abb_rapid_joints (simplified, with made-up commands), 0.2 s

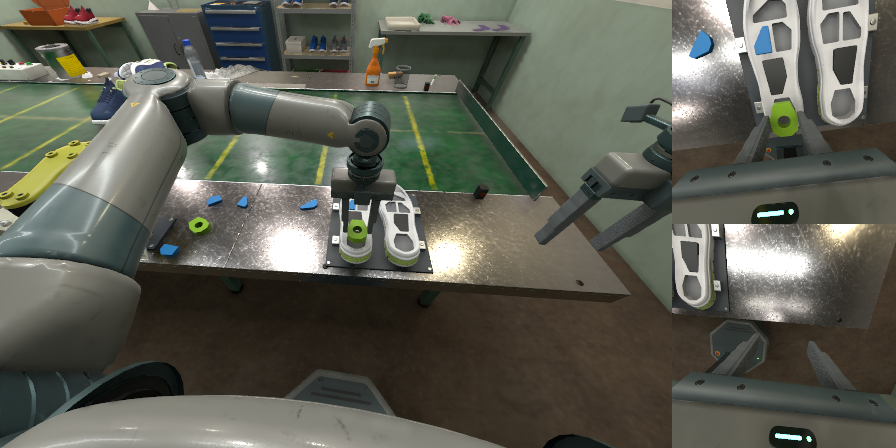R joints -44 110 58 126 -72 92 -129, 440 -393 207, 0 0 -100, 0 -100 0, 88. L joints 96 19 -94 112 -85 86 -83, 503 5 101, 0 0 -100, 6 -100 0, 50. Torso joints 710. Base. Head 8 49. Camera 132 9 545, 64 9 -76, 14 -99 0
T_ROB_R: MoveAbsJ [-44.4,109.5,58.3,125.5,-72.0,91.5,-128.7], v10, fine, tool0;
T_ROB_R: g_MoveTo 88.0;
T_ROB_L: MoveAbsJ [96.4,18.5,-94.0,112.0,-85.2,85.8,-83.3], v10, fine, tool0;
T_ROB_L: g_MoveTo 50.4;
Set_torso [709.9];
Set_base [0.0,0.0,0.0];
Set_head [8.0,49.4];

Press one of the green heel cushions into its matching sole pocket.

T_ROB_L: MoveAbsJ [96.0,18.5,-94.3,112.0,-85.7,85.6,-83.2], v20, fine, tool0;
T_ROB_L: g_MoveTo 39.3;
Set_base [0.0,-0.2,0.0];
Set_head [7.9,49.4];
